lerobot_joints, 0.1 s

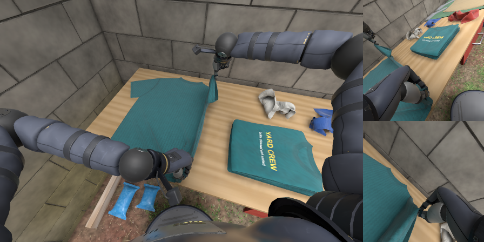R joints 106 40 -115 84 -117 64 -107, 680 -282 991, 2 -9 -100, 94 -34 6, 0, tips 15 39 126, 16 54 126, 7 45 63, -10 43 56, -22 42 51. L joints 80 26 -106 139 38 -59 74, 269 -50 898, -15 -10 -98, -56 83 0, 0, tips 15 -37 125, 17 -52 126, 6 -45 63, -10 -43 56, -22 -42 50. Torso joints 684. Base. Head -10 52. Camera 125 -13 1388, 61 -11 -79, -17 -99 0
{"right_j1.pos": 105.9, "right_j2.pos": 39.7, "right_j3.pos": -115.5, "right_j4.pos": 84.0, "right_j5.pos": -117.0, "right_j6.pos": 64.1, "right_j7.pos": -106.8, "right_grip.pos": 0, "right_thumb_x.pos": 15.1, "right_thumb_y.pos": 38.9, "right_thumb_z.pos": 125.6, "right_index_x.pos": 16.2, "right_index_y.pos": 53.8, "right_index_z.pos": 126.3, "right_middle_x.pos": 6.5, "right_middle_y.pos": 45.2, "right_middle_z.pos": 62.6, "right_ring_x.pos": -9.8, "right_ring_y.pos": 43.3, "right_ring_z.pos": 55.7, "right_little_x.pos": -21.8, "right_little_y.pos": 41.8, "right_little_z.pos": 51.1, "left_j1.pos": 80.3, "left_j2.pos": 25.6, "left_j3.pos": -105.9, "left_j4.pos": 139.2, "left_j5.pos": 37.7, "left_j6.pos": -59.2, "left_j7.pos": 73.8, "left_grip.pos": 0, "left_thumb_x.pos": 15.0, "left_thumb_y.pos": -37.2, "left_thumb_z.pos": 125.1, "left_index_x.pos": 16.7, "left_index_y.pos": -51.5, "left_index_z.pos": 125.7, "left_middle_x.pos": 6.3, "left_middle_y.pos": -44.9, "left_middle_z.pos": 62.8, "left_ring_x.pos": -10.0, "left_ring_y.pos": -43.0, "left_ring_z.pos": 55.8, "left_little_x.pos": -21.9, "left_little_y.pos": -42.0, "left_little_z.pos": 50.4, "t1.pos": 683.6, "forward.pos": 0.0, "left.pos": 0.0, "turn_left.pos": 0.0, "pan.pos": -9.9, "tilt.pos": 52.0}

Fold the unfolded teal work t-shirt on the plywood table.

{"right_j1.pos": 107.6, "right_j2.pos": 35.8, "right_j3.pos": -116.2, "right_j4.pos": 81.9, "right_j5.pos": -115.7, "right_j6.pos": 65.0, "right_j7.pos": -108.3, "right_grip.pos": 0, "right_thumb_x.pos": 19.1, "right_thumb_y.pos": 75.3, "right_thumb_z.pos": 107.7, "right_index_x.pos": 23.3, "right_index_y.pos": 19.0, "right_index_z.pos": 107.5, "right_middle_x.pos": 6.5, "right_middle_y.pos": 44.5, "right_middle_z.pos": 62.8, "right_ring_x.pos": -9.9, "right_ring_y.pos": 43.6, "right_ring_z.pos": 55.5, "right_little_x.pos": -21.0, "right_little_y.pos": 40.9, "right_little_z.pos": 51.8, "left_j1.pos": 81.0, "left_j2.pos": 28.9, "left_j3.pos": -105.7, "left_j4.pos": 139.3, "left_j5.pos": 40.1, "left_j6.pos": -55.3, "left_j7.pos": 71.9, "left_grip.pos": 0, "left_thumb_x.pos": 18.6, "left_thumb_y.pos": -72.1, "left_thumb_z.pos": 108.2, "left_index_x.pos": 23.5, "left_index_y.pos": -18.1, "left_index_z.pos": 106.8, "left_middle_x.pos": 6.3, "left_middle_y.pos": -44.7, "left_middle_z.pos": 62.5, "left_ring_x.pos": -10.2, "left_ring_y.pos": -43.2, "left_ring_z.pos": 55.7, "left_little_x.pos": -21.5, "left_little_y.pos": -42.0, "left_little_z.pos": 50.4, "t1.pos": 684.0, "forward.pos": 0.0, "left.pos": 0.0, "turn_left.pos": 0.0, "pan.pos": -9.9, "tilt.pos": 52.0}
